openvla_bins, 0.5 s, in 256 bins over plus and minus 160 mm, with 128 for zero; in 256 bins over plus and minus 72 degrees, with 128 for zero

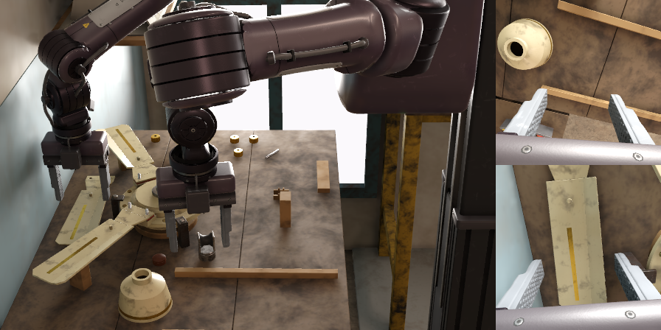R -310 52 1534, 3 86 51, 100 0 -6, 77. L -73 113 1235, 3 86 51, 99 -9 9, 67. Base. Camera 861, -3 -86 -50

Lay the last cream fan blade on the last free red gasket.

128 153 142 128 128 128 180 128 128 128 128 128 128 156 128 128 128
